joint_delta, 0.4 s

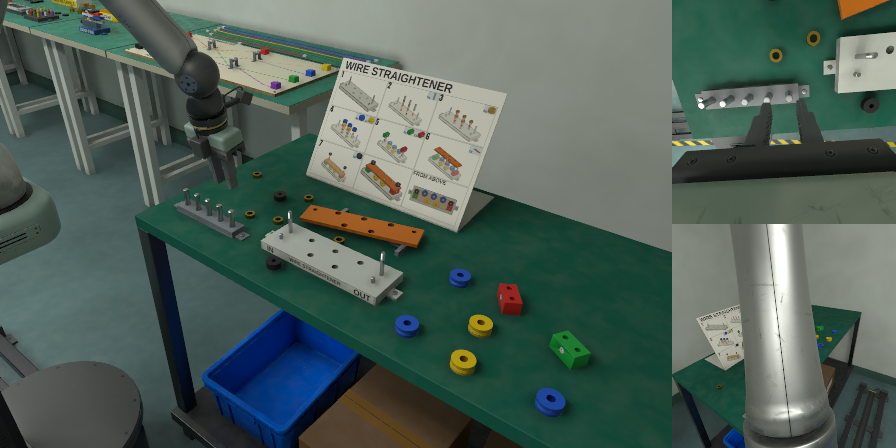R joints 42 23 -8 118 19 34 -65, 367 -326 123, 17 1 -99, 2 -100 0, 28. Torso joints 483. Base. Camera -239 -1088 627, 66 52 -54, 63 -78 1

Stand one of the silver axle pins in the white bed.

R504506503503505490493500
